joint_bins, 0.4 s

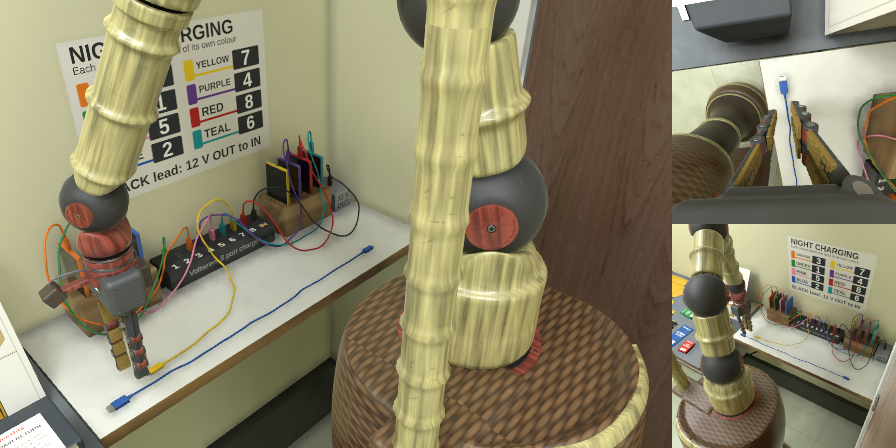R joints -35 14 40 99 -2 26 131, 430 279 72, 0 -1 -100, 100 -7 1, 23. Torso joints 260. Base. Camera -239 533 695, 60 -62 -51, -72 -70 0

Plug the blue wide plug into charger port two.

128 132 130 126 128 124 128 44 128 128 128 128
